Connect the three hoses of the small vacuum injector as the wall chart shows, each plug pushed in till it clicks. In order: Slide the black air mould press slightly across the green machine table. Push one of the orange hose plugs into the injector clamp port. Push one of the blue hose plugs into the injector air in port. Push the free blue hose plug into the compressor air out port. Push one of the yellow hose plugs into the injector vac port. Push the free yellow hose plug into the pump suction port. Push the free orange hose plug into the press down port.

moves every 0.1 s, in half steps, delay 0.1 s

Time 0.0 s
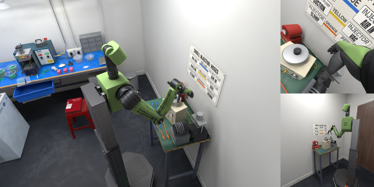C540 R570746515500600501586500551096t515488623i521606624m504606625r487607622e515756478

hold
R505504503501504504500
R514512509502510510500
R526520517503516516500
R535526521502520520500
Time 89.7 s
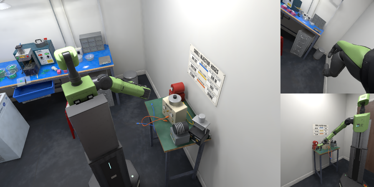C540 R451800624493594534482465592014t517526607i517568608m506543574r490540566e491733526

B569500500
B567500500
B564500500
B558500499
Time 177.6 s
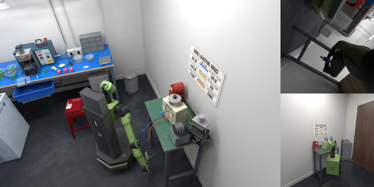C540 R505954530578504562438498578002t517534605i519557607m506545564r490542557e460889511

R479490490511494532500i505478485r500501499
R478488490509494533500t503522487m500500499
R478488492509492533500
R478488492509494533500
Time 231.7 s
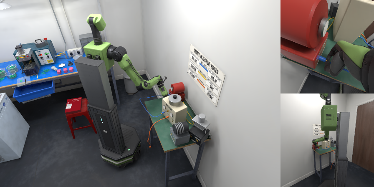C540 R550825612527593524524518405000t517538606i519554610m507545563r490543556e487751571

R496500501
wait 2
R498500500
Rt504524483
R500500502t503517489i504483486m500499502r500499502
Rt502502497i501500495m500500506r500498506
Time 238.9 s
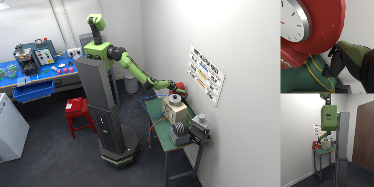C540 R584811579518589458597492524019t517523607i517571608m506543574r490540566e503731550

R486536509523522501500
R487540507523520501500
R489544504521516502500
R493546506513506503500
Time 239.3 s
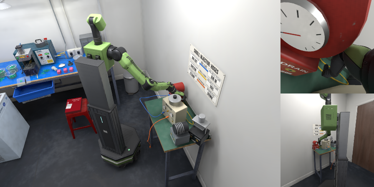C540 R580819582511595472599490506019t517523607i517571608m506543574r490540566e500736554

R495548505507498505500
R495544503505500505500
R498536500507504505500
R500528500507506503500
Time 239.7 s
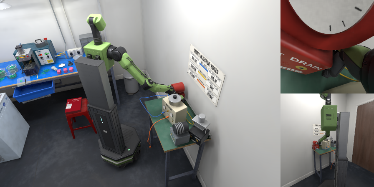C540 R579829583507598479600493503019t517523607i517571608m506543574r490540566e499741561

R500522500507504503500
R500518502504502501500
R502512502
R500504502502500500500
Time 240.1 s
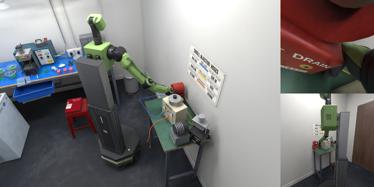C540 R579835583505599484600495499019t517523607i517571608m506543574r490540566e499742568

hold
hold
Rt500504500i500496500
Rt500505500i500495500
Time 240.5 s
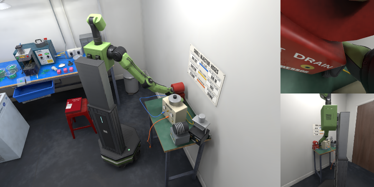C540 R579836584505599485600495499019t517523606i517571607m506543574r490540566e499743568

Ri500495500
Ri501495500
Ri501495500
Rt501502500i501495500
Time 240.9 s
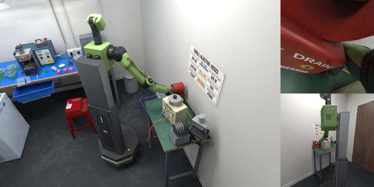C540 R579836584505599485600495499011t517528607i517565608m506543574r490540566e499743568

R500500500t500503500i500495500
Rt500504500i500495500
Ri500495500
Rt500500499i500499499
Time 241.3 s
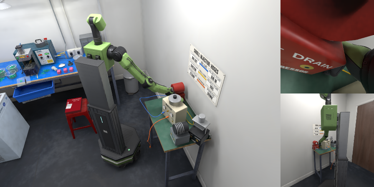C540 R579836583505599485600495499006t517531607i518560608m506543574r490540566e499742568

Rt501502498i501497498m500500498r500500498
Rt501505497i501495497m500500497r500500497
Ri501495497m500500497r500500497
Rt500506498i501493497m500500497r500500497
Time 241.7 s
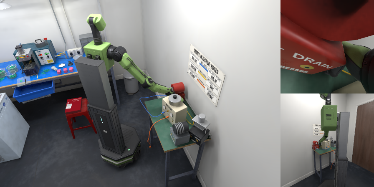C540 R579836583505599485600495499004t518532606i519559608m506543572r490540564e499743568

Rm500500497r500500497
Rt500505498m500500497r500500497
Rm500500497r500500497
hold
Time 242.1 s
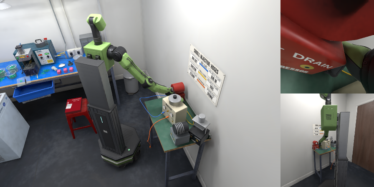C540 R579836583505599485600495499003t518533606i518558608m506544569r490540561e499743568

Rm500500497r500501497
hold
R500498500t501507497i502491495m500501498r500501499
R500494498498500500500t501514492i503484490r500501500
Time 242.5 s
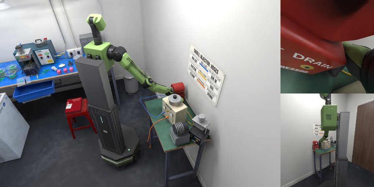C540 R579836584505599485600495499003t518533606i518558608m506544565r490541557e499743568

R499486496496500499500t503522486i505478484
R500476498495498497500m500500499r500501499
R500468500493494497500t503522487i504478484r500501499
R500462498493496495500m500501499
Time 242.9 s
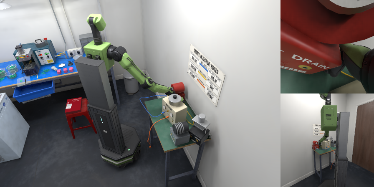C540 R579833583506598482600494500001t518534605i519557607m506544564r490542557e499742565

R502454498493498495500
R503444497491496494500
R506434499488494492500
R509422504486494491500
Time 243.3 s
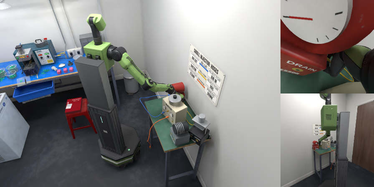C540 R579823582510597477599490504002t518535605i519558608m506545563r490543556e500738556

R512414510483492489500
R511408512485496489500
R511406512489504486500
R509404512492510483500
